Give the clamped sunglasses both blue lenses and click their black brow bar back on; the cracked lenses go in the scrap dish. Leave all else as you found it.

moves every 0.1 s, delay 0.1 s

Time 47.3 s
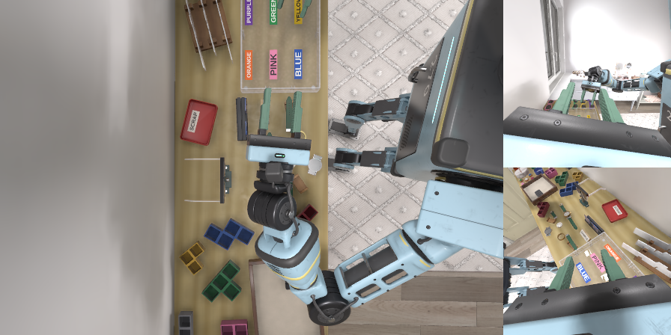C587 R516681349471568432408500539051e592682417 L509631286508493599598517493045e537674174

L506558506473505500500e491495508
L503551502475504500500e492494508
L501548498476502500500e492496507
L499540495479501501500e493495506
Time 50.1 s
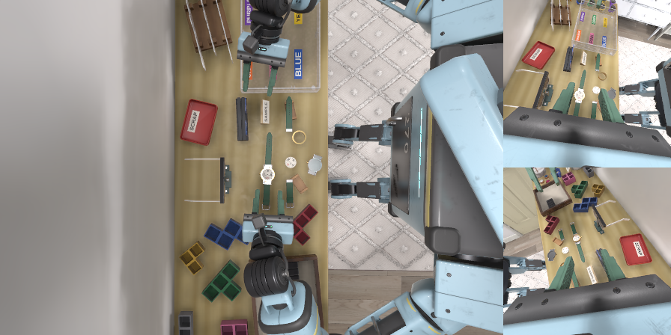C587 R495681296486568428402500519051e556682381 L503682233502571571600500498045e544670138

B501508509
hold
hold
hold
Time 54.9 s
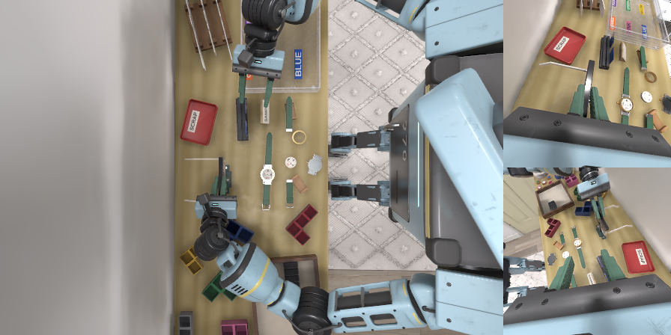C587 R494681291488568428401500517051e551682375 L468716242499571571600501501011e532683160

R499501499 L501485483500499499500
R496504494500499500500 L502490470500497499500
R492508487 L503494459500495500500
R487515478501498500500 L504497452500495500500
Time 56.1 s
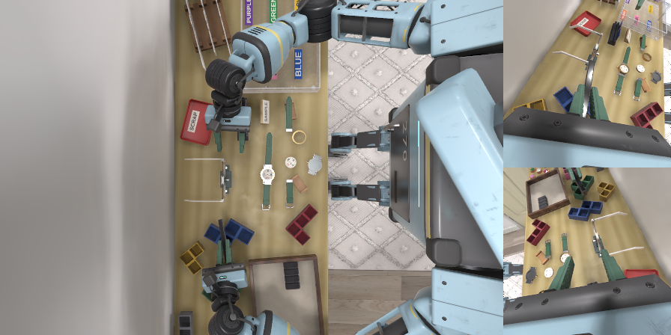C587 R476702260497572430400500504051e534688348 L472707196487571570598500518011e550676131

R481522470501497500500 L500500497
R485516477
R491510485501499501500
R495504493
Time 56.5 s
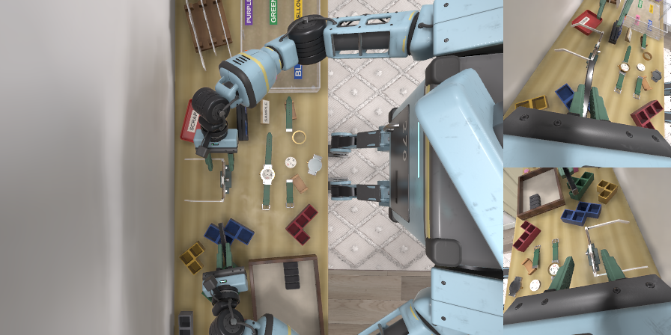C587 R468710249501573432400501500051e529687334 L472707194487571569598500519011e551676130

hold
hold
hold
hold
R500508500500500500475
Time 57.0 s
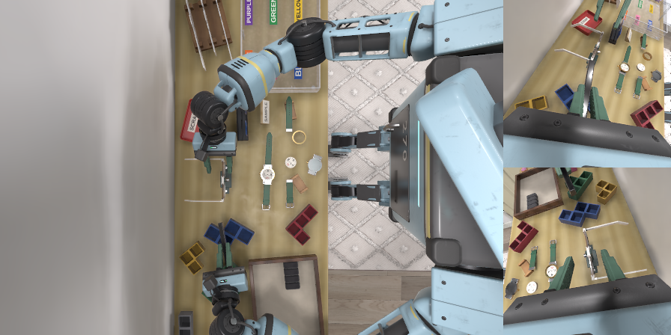C587 R468711248500573432400500500051e528686332 L472707194487571569598500519011e551676130

R500516500
R501523501
R501524501
R501523501
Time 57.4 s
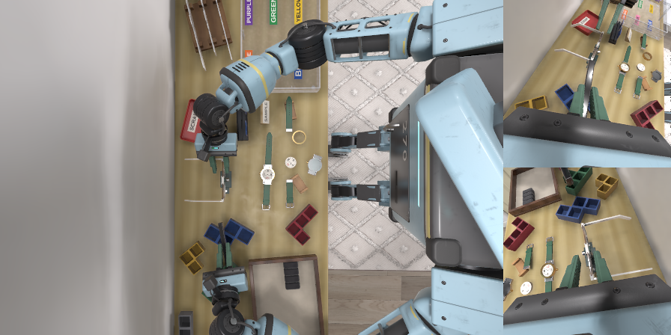C587 R468718248500573432400500500026e529688331 L472707194487571569598500519011e551676130

R500517500
R499509500
R500503500
hold
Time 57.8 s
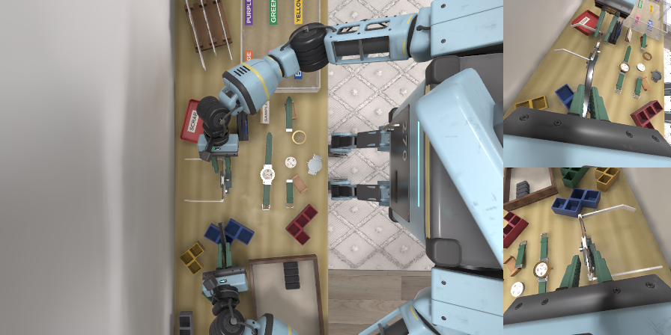C587 R468724248500573432400500500026e531691330 L472707194487571569598500519011e551676130

R500500500500500500474
hold
hold
hold
hold
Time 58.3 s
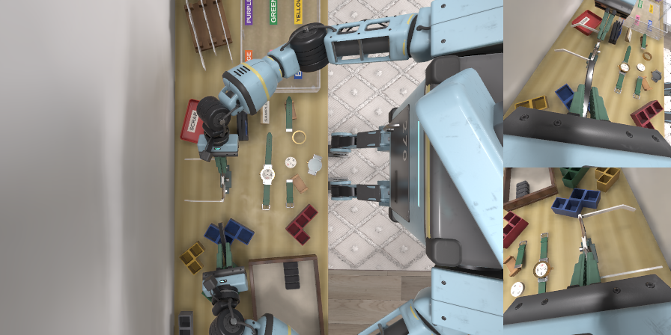C587 R468724248500573432400500500001e531691330 L472707194487571569598500519011e551676130

hold
R500491500
R500482500
R500473500
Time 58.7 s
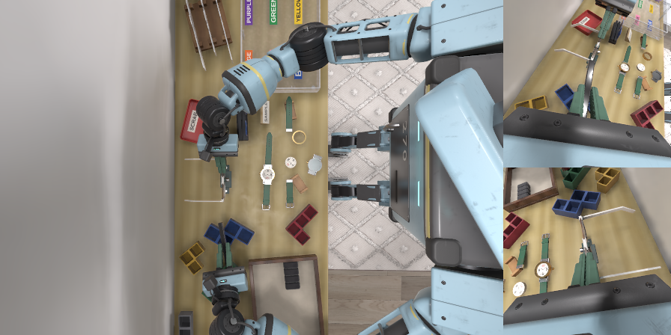C587 R468723248500573432400500500001e530690331 L472707194487571569598500519011e551676130

R499470503
R491476516501503502500
R483488530502506505500e502496517
R478497541503508507500e506500522
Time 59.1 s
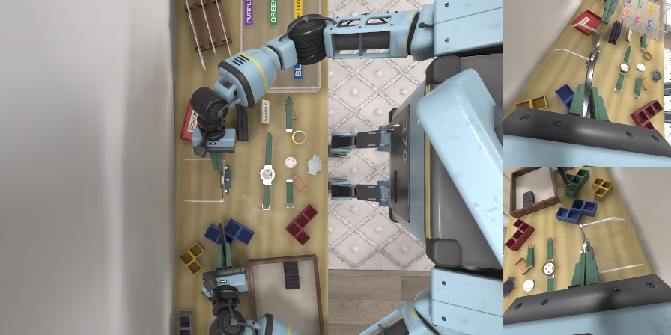C587 R465711252496574433400497503001e528686334 L472707194487571570598500519011e551676130

R476502546503508507500
R475507547503509507500
R475512546503509508500
R477519543503508508500
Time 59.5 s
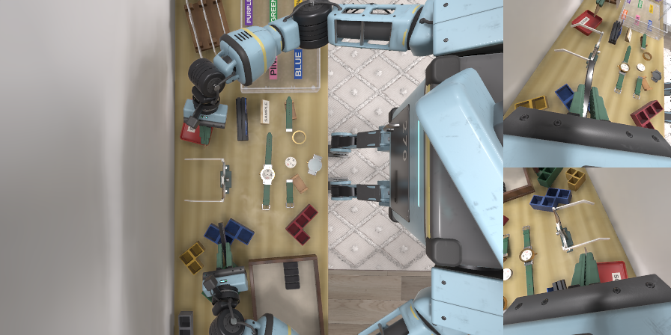C587 R456712269482575437402488513001e531686343 L472707194487571569598500519011e551676130

R479523540503507507500
R484525530503506505500
R490526520502504503500
R495527510501502502500
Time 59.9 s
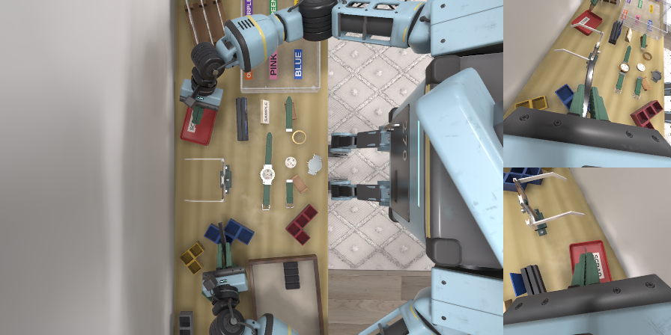C587 R447722287467575443406477523001e535688349 L472707194487571569598500519011e551676130

R497527505
R500524501
R500518500
R500510500
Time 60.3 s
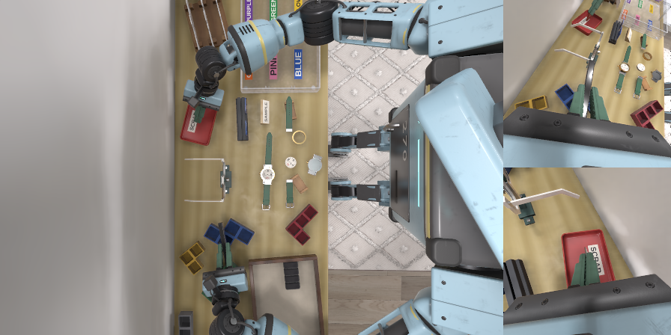C587 R446733289466575444406476524001e537691348 L472707194487571569598500519011e551676130

R500504500
hold
hold
R500500500500500500530
hold
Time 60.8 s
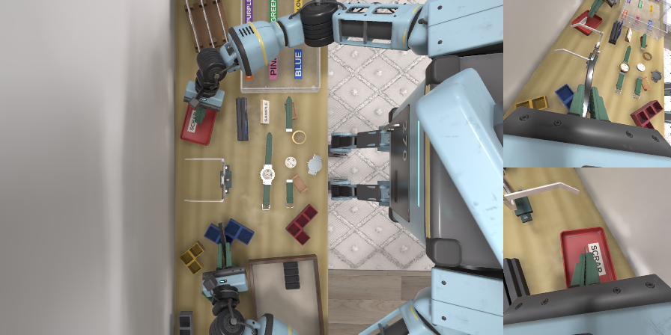C587 R445735289466575444406476524001e537692347 L472707194487571569598500519011e551676130

hold
hold
hold
hold
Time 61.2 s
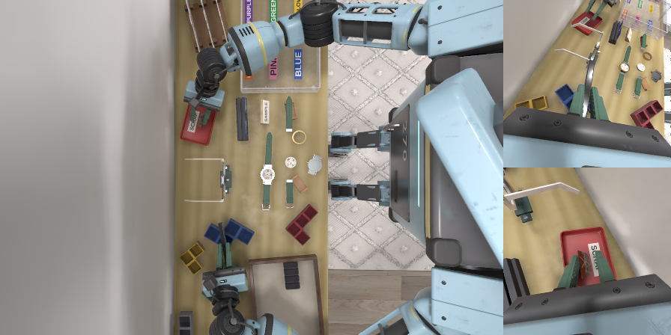C587 R445735289466575444406476524031e537692347 L472707194487571569598500519011e551676130

R500499500
R501492500
R502483500500500499524
R508476503500499498500
R517474506499497497500
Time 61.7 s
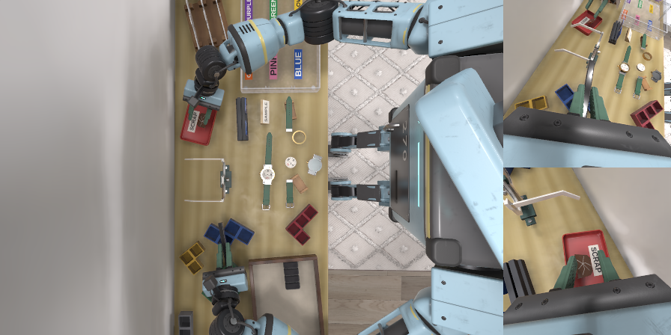C587 R446731289466575444406476524039e537691349 L472707194487571569598500519011e551676130

R531479510497493495500
R543486514496490493500
R549492516496489492500
R550494516496488491500
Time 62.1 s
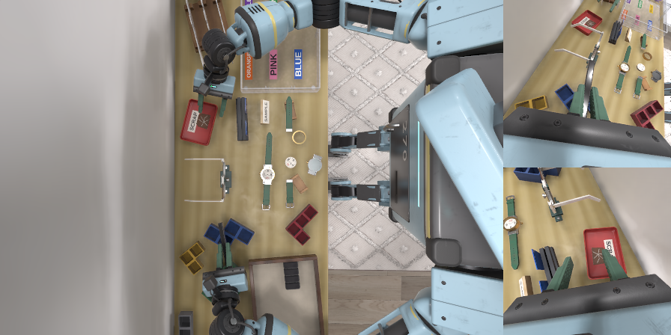C587 R461722294479576438402485515055e541689359 L472707194487571570598500519011e551676130

R549497515496488491500e522503521
R545498514496489492500
R534500511497492493500
R523500508498494495500
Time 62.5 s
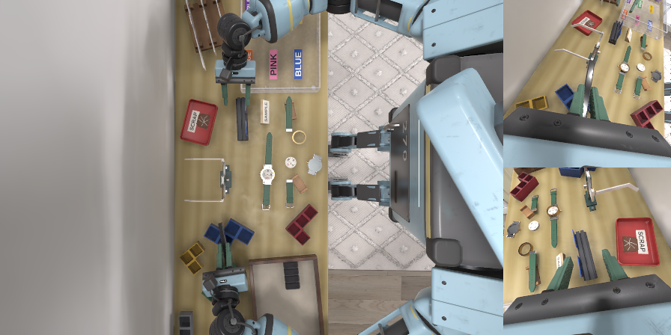C587 R479721300496574433400496501055e551690369 L472707194487571569598500519011e551676130

R511500503
hold
hold
L500500500
hold
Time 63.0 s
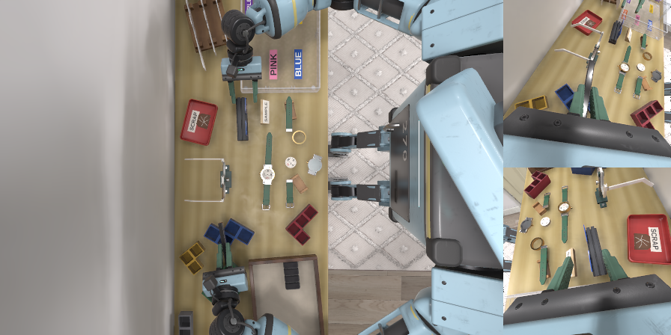C587 R485721302503573432400500496055e554690371 L472707194487571569598500519011e551676130

hold
R500506497500500500474
R500513495500501500500
R500520495
R500522496
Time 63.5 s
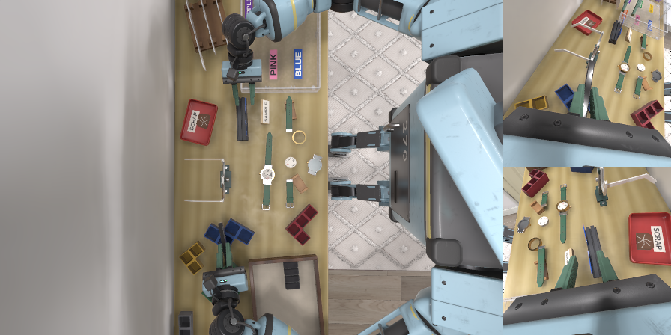C587 R485725300502573432400500497029e554691370 L472707194487571569598500519011e551676130

R500520497
R501515499
R500508500
R500503500
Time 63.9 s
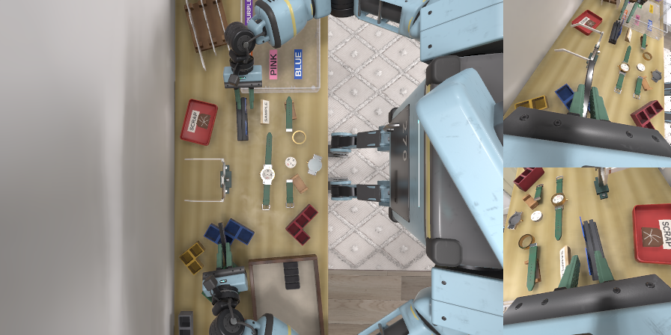C587 R485732299502573432400500497029e555694368 L472707194487571569598500519011e551676130

hold
R500500500500500500471
hold
hold
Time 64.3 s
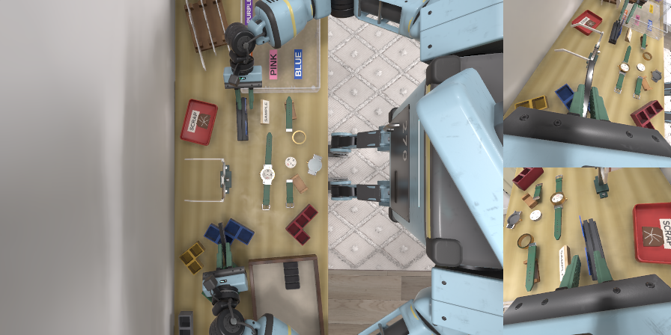C587 R485733299502573432400500497019e555694368 L472707194487571569598500519011e551676130

hold
hold
hold
R500492500
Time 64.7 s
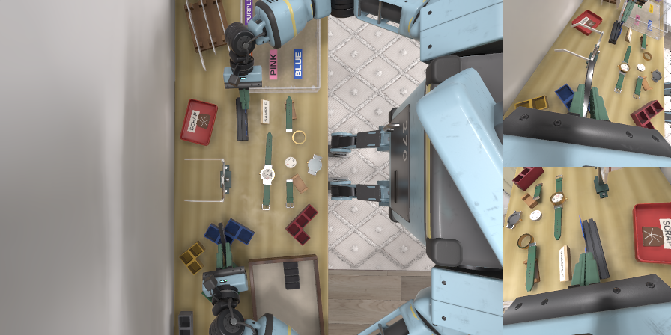C587 R485733299502573432400500497001e555694368 L472707194487571569598500519011e551676130

R500482500
R499473499
R498470496
R495471486
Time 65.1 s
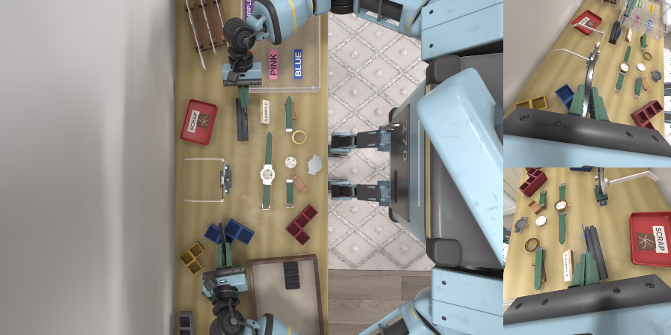C587 R484724299502573432400500497001e554692370 L472707194487571569598500519011e551676130

R492473475
R488478464500501500500
R485482457
R484486453500501500500
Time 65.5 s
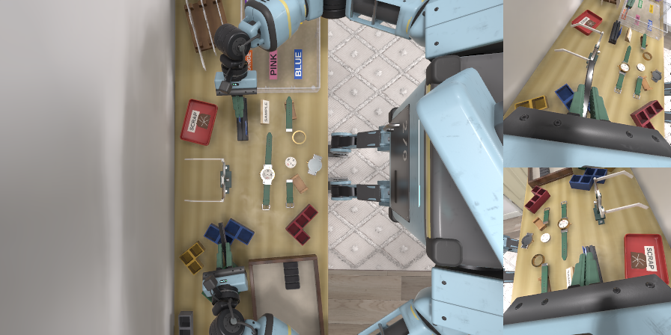C587 R481713287502573432400500498001e547689365 L472707194487571569598500519011e551676130

R485489453
R484492453500501500500
R484496452
R484499453500501500500
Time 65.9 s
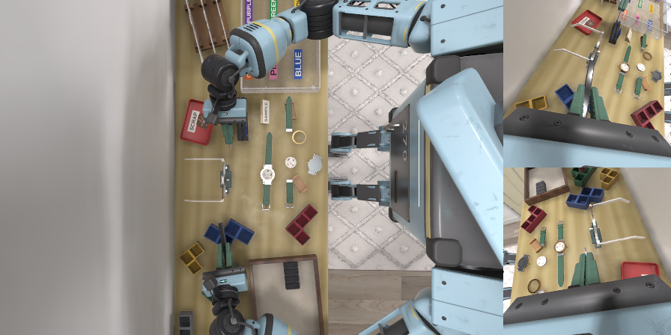C587 R475709269501573432400500498001e536687351 L472707194487571569598500519011e551676130

R485500455
R488506466
R493512477
R496514490
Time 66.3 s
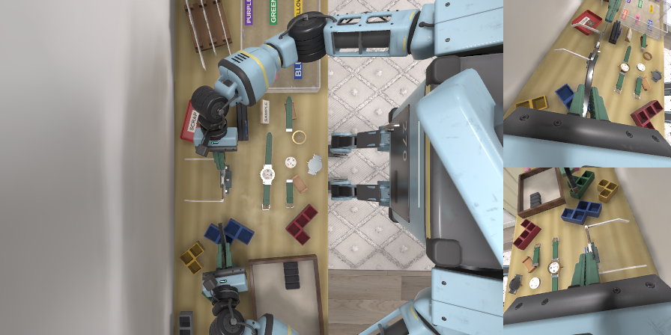C587 R469710250501573432400500499001e528685335 L472707194487571569598500519011e551676130

R499512497
R500511500
R500509500
R500505500
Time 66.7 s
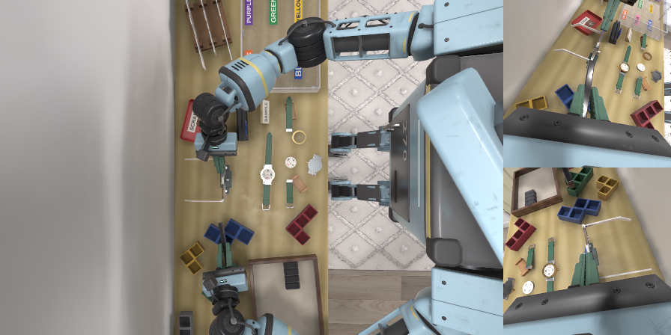C587 R468715248501573432400500499001e529687332 L472707194487571569598500519011e551676130

hold
hold
hold
R500507500
R500514500
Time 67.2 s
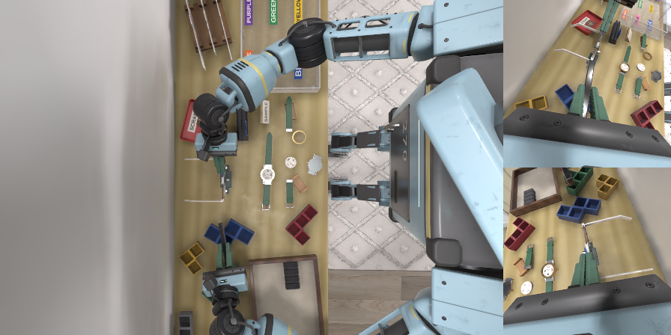C587 R468716248501573432400500499001e529687332 L472707194487571569598500519011e551676130

R501520500
R501522500
R501521500
R500518500
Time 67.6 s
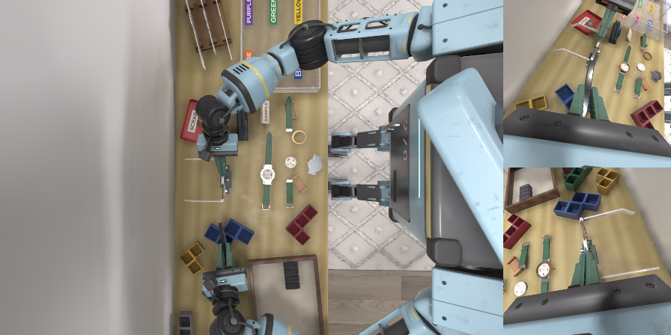C587 R468722248500573431400500499001e530690331 L472707194487571569598500519011e551676130

R501516500
hold
R501512500
R501507500
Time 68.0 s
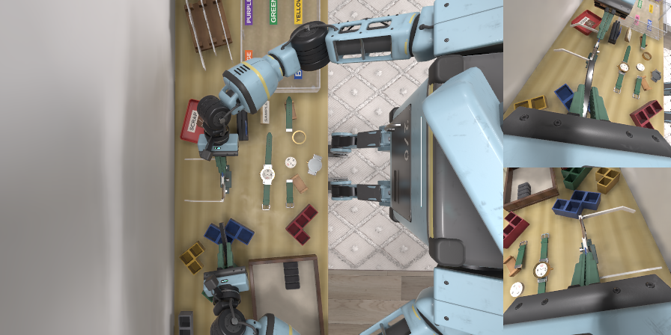C587 R468724248500572431400499499001e530690331 L473707194487571569598500519011e552676131

hold
R501506500
hold
hold
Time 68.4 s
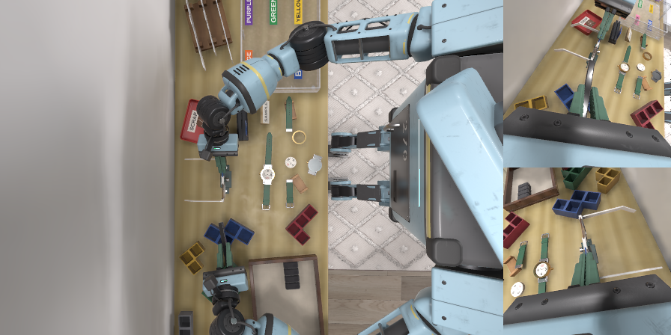C587 R468724248500572431400499499001e530690331 L472707194487571569598500519011e551676130

R501506500502501499525
hold
R499502500500500500500
R499499500
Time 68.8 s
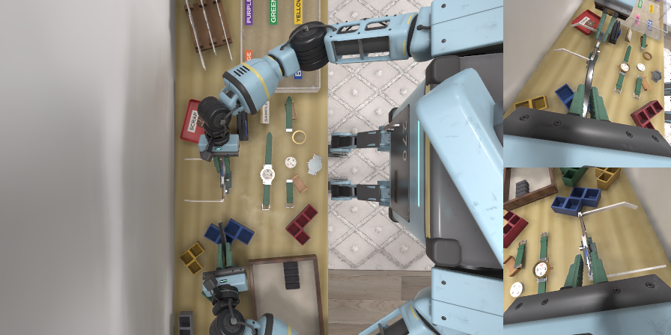C587 R468726248500573432400500500023e531691331 L472707194487571569598500519011e551676130

R500499500
R500494500
R500487498e498498499
R500481488e496496492
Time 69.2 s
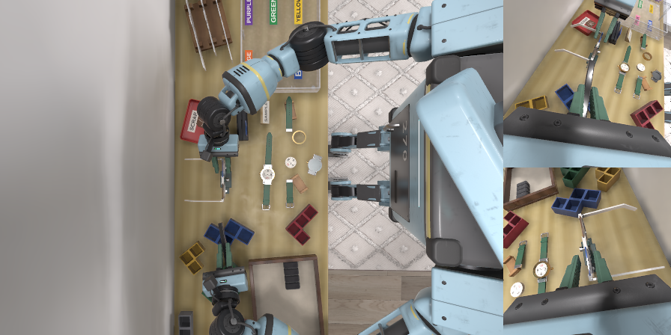C587 R468724248500573432400500499026e530690331 L472707194487571569598500519011e551676130

R500481477499500500500
R499487467497500500500
R500498464497500500500
R501508471498500500500
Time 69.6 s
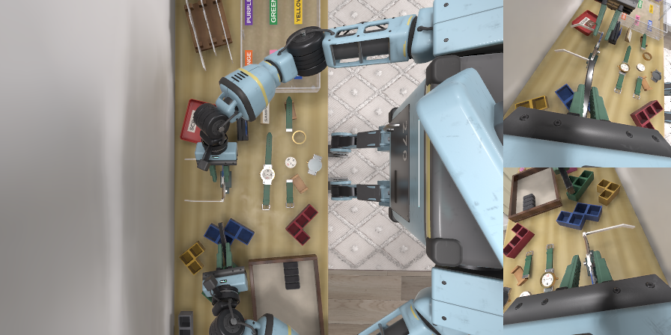C587 R468717241500572431400500500026e528688325 L472707194487571569598500519011e551676130

R500514483
R500517493
R500515498
R500509500
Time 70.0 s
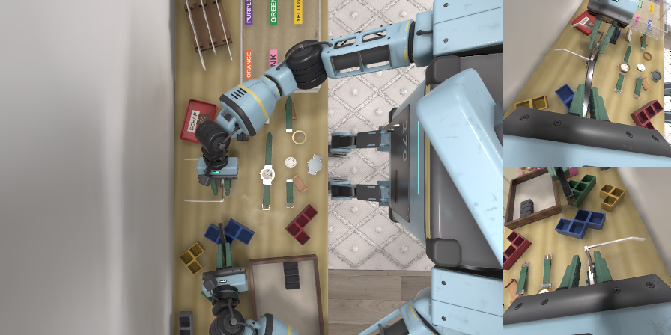C587 R468721230500570429400500499026e528689318 L472707194487571569598500519011e551676130

hold
R500500500
R500500500500500500474
hold
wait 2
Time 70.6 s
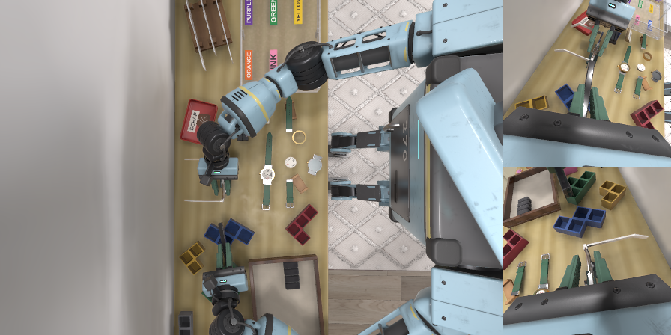C587 R468724230500570429400500499026e529690318 L472707194487571569598500519011e551676130

hold
hold
hold
hold
